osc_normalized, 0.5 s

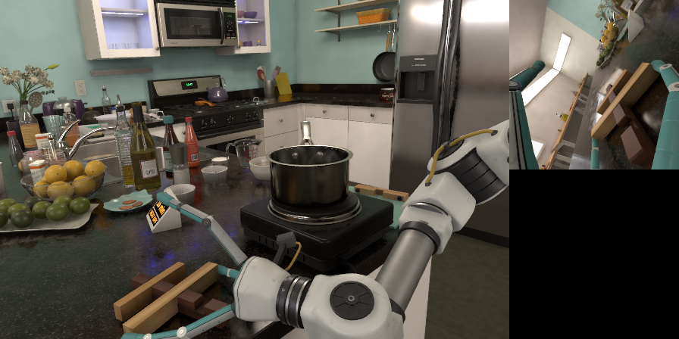R 588 197 81, 94 34 -2, -2 0 -100, 175, tips 0 -108 192, 100 63 188, -99 61 189. Base. Camera 100 392 371, 76 -58 -28, -62 -79 -5

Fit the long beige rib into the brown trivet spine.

[-0.002, 0.002, -0.031, 0.000, 0.000, 0.000, -1.00, 0.000, 0.000, 0.000, 0.023, -0.033, 0.009, -0.015, -0.018, 0.007, 0.000, 0.000, 0.000]
